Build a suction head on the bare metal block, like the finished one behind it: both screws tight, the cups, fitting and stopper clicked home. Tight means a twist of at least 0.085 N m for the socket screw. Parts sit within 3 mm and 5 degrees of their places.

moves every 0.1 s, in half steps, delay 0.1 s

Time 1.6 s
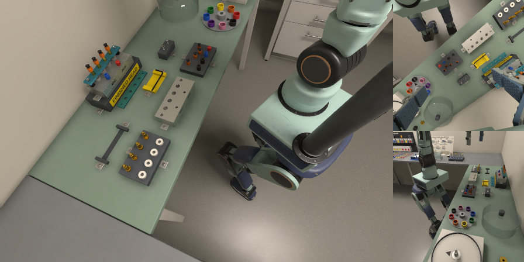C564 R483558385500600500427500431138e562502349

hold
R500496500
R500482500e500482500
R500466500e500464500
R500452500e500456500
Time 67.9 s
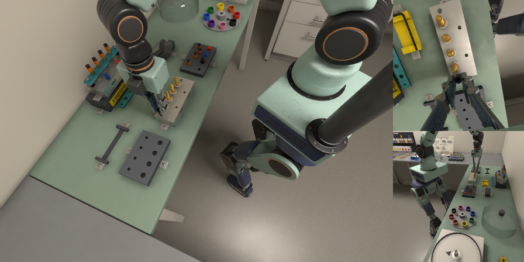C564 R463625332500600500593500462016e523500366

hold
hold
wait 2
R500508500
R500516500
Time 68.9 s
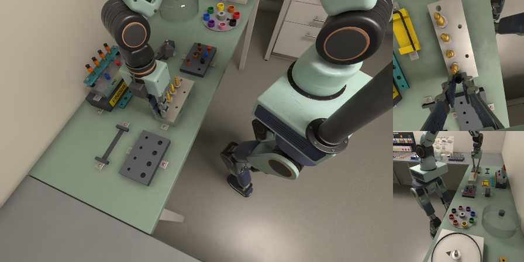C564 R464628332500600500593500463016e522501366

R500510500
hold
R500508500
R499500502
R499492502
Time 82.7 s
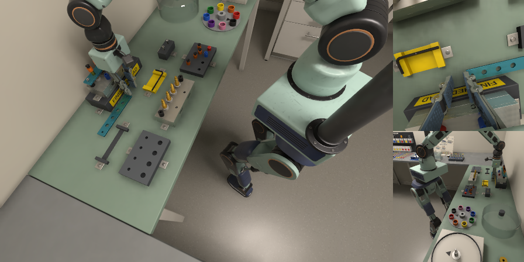C564 R430638363500600500463500407025e504519368

hold
hold
hold
R500484500500498500500
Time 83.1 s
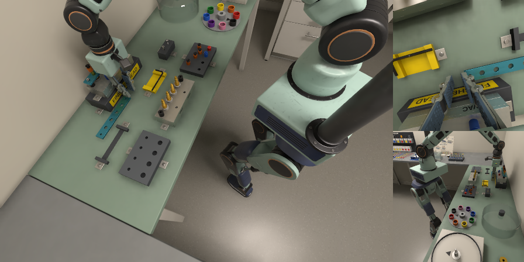C564 R430638360500600500463500407025e503520366

R501466496500492500511
R503454476500468500500
R505458456500440500500
R502462442502418501500
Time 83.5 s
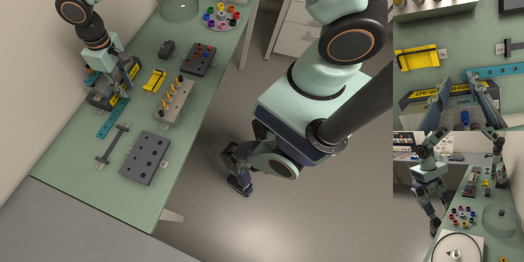C564 R430631357500600500479500402037e505517366

R496466436500404500500e499500502
R481474438501400498500e484518504
R466484446501398498500
R457492448500398500500
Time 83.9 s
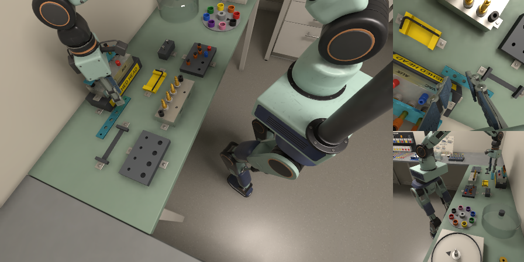C564 R427625344500600500548500412037e505517365

R456498452499406502500
R466512465499428502500
R479530479500456500500
R490542491500480500500
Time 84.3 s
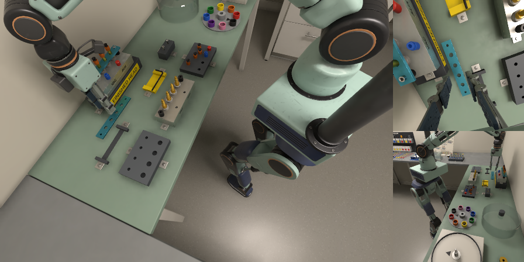C564 R419626335500600500590500456037e498526363

R497542495
R500526500
hold
hold
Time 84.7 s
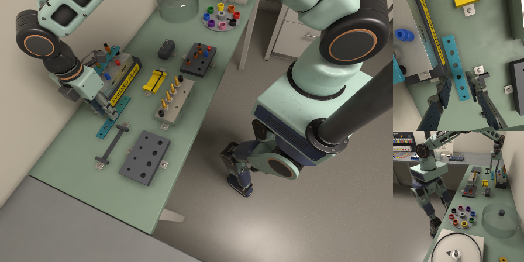C564 R418633334500600500592500461037e495531363

hold
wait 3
R500518500
R500534500
R500534500
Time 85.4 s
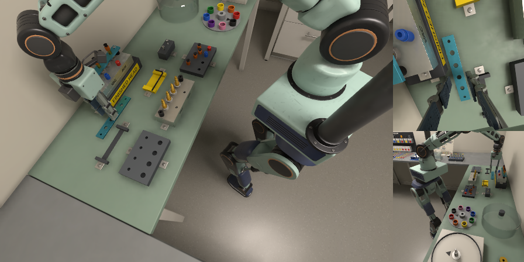C564 R418634334500600500592500461037e495531363

R500522500
R500512500
R500504500
hold
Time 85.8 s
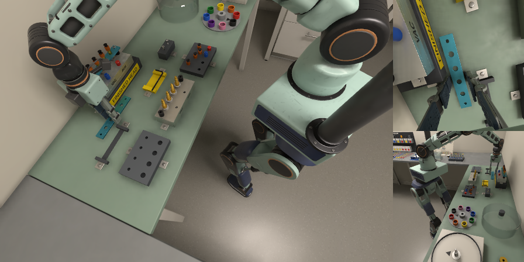C564 R419639334500600500592500461037e494534363

R500498500500500500463
hold
hold
hold
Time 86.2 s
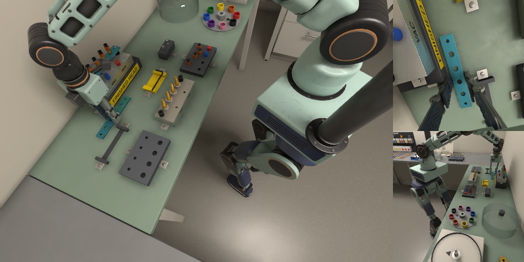C564 R418639334500600500592500461028e494534363

hold
hold
hold
hold
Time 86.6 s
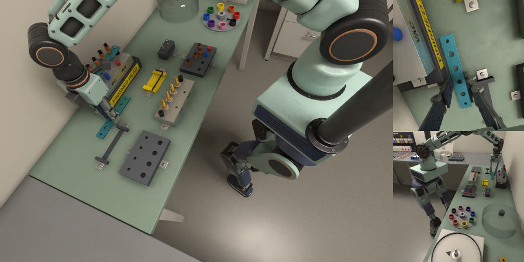C564 R418639334500600500592500461027e494534363

R500470500
R502436501
R506408502e524460505
R513402504e529454508
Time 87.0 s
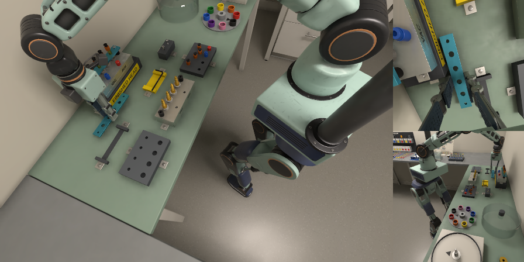C564 R419633334500600500592500461027e495530363

R539418509
R566446515500498500500
R587474521
R601490525
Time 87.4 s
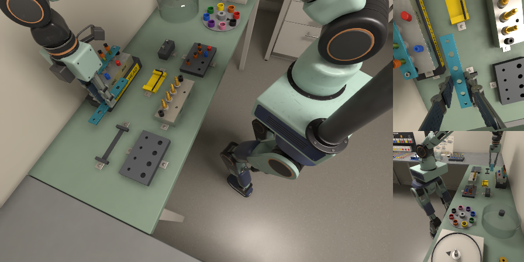C564 R427616336499600500592501461027e505517366

R609500528
R609500528501498498500
R607500527
R602502528
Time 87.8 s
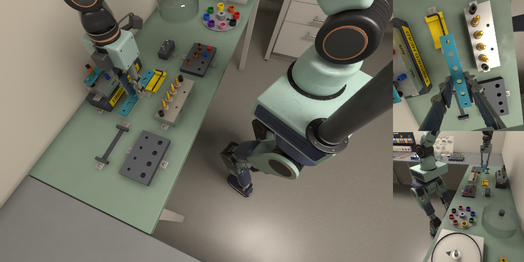C564 R449615342499600500593501462027e522502371

R587506523
R566510517
R535508508
hold
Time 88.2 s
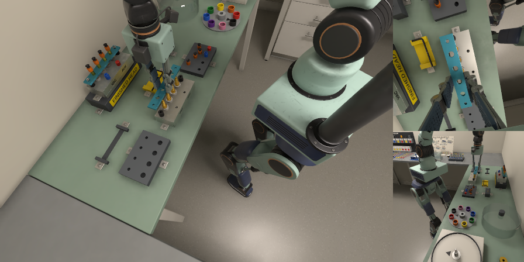C564 R468616347499600500593501462027e536494370

R500500500
hold
hold
hold
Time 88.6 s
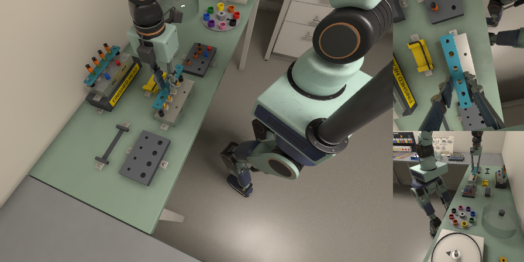C564 R470616347500600500593500462027e537493370

hold
R500510500
R499520502500498500500
R498524501
R498520501500500500500
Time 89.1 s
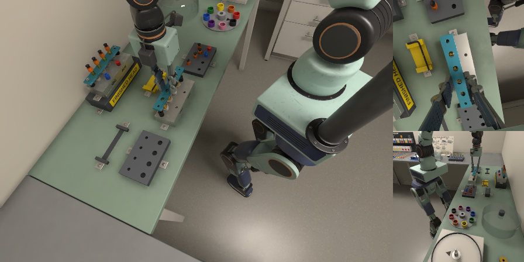C564 R470619347500600500593500463027e535494371

R500510500
hold
hold
R500512500
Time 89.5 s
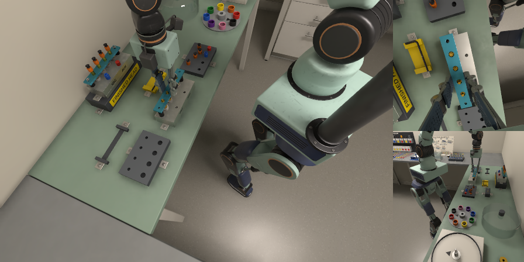C564 R470621347500600500593500463027e534495371

R500524500
R500524500
R500516500500500500510e491510510
R500508500
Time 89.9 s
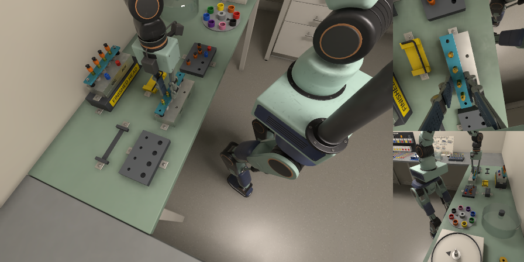C564 R470625347500600500593500463027e531497372

hold
hold
R501496498
R500478500
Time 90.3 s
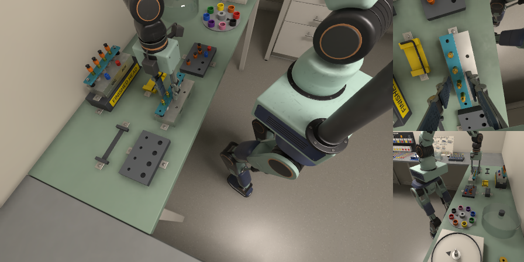C564 R470626347500600500593500463037e531498373

R502458501
R500452506500498500500
R497460518500492500482
R490474547500482500500
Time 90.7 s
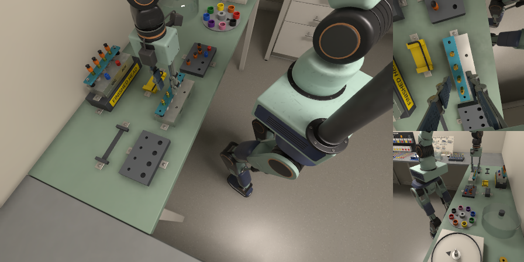C564 R470617348500600500593500464037e535495372

R486488575501472498500
R484496591501466498500
R483500595500464500500
R483500595500462500500
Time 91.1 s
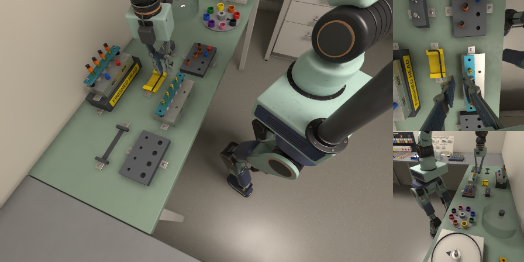C564 R467615364500600500599500485019e538496378

R483500595500462500500
R483500595502462501500
R483500595502462501500
R483500595502464501500
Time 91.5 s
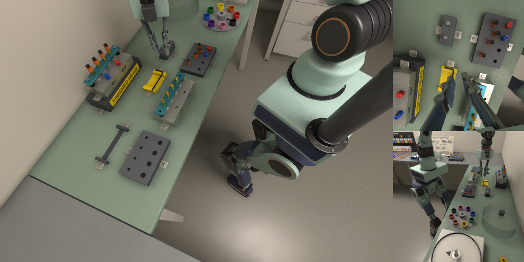C564 R463615385500600499599500514019e540502390

R483504593502464501500
R485516581502468501500e499542546
R488532563502476501500
R491544537502486501500
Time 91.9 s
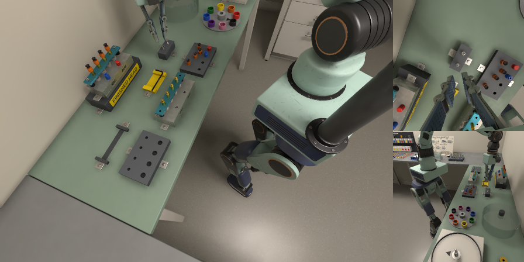C564 R459617403500600499593500538019e540511400

R498546514502494501500
R499530502
hold
hold
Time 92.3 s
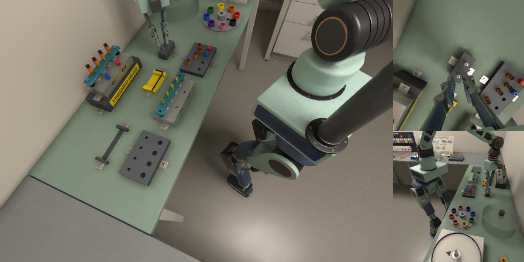C564 R459625407500600500591500542019e538517404

hold
hold
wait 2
R500514500
R500526500
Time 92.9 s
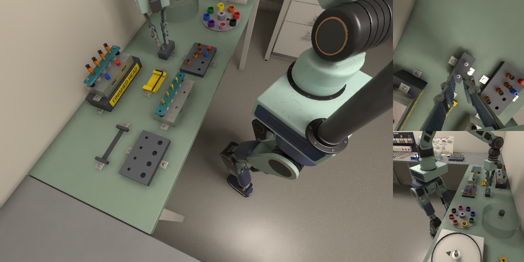C564 R459625407500600500591500542019e538516404

R498526499
R500518500
R500510500
hold
